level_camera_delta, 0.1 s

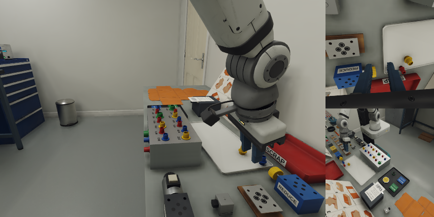R 211 225 328, 28 92 26, -23 -20 95, 26. Base. Camera 1114, 0 34 94, 100 -1 0

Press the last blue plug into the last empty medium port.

R538515523489503515500 B500500500
